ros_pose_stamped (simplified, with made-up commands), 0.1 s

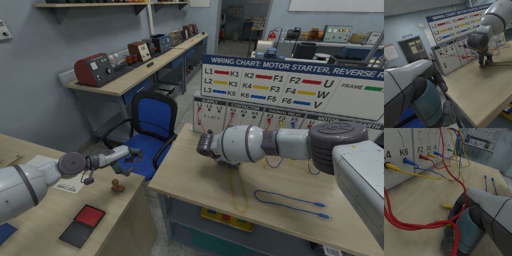R 755 -199 799, 29 -6 -95, -22 -97 0, 7, tips 24 38 133, 26 77 135, 9 54 93. L 649 256 918, 19 -45 -87, -74 52 -43, 13, tips 24 -35 133, 26 -82 136, 9 -55 93. Base. Head 0 38. Camera 161 0 1520, 79 0 -62, 0 -100 0
right_pose: {position: {x: 0.7549, y: -0.1993, z: 0.7986}, orientation: {x: 0.982, y: -0.112, z: 0.151, w: 0.016}}
right_gripper: {position: 0.0074}
right_thumb: {thumb_x: 0.0239, thumb_y: 0.0380, thumb_z: 0.1327}
right_index: {index_x: 0.0263, index_y: 0.0774, index_z: 0.1352}
right_middle: {middle_x: 0.0088, middle_y: 0.0543, middle_z: 0.0930}
left_pose: {position: {x: 0.6488, y: 0.2560, z: 0.9183}, orientation: {x: 0.418, y: -0.873, z: 0.251, w: 0.011}}
left_gripper: {position: 0.0130}
left_thumb: {thumb_x: 0.0240, thumb_y: -0.0348, thumb_z: 0.1333}
left_index: {index_x: 0.0257, index_y: -0.0818, index_z: 0.1358}
left_middle: {middle_x: 0.0089, middle_y: -0.0547, middle_z: 0.0929}
base: {forward: 0.0000, left: 0.0000, turn_left: 0.000}
head: {pan: -0.001, tilt: 0.663}

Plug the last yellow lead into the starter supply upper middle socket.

right_pose: {position: {x: 0.7553, y: -0.1996, z: 0.7976}, orientation: {x: 0.982, y: -0.111, z: 0.151, w: 0.016}}
right_gripper: {position: 0.0039}
right_thumb: {thumb_x: 0.0235, thumb_y: 0.0396, thumb_z: 0.1329}
right_index: {index_x: 0.0262, index_y: 0.0724, index_z: 0.1352}
right_middle: {middle_x: 0.0088, middle_y: 0.0544, middle_z: 0.0931}
left_pose: {position: {x: 0.6491, y: 0.2560, z: 0.9184}, orientation: {x: 0.418, y: -0.873, z: 0.251, w: 0.011}}
left_gripper: {position: 0.0129}
left_thumb: {thumb_x: 0.0241, thumb_y: -0.0350, thumb_z: 0.1332}
left_middle: {middle_x: 0.0089, middle_y: -0.0546, middle_z: 0.0922}
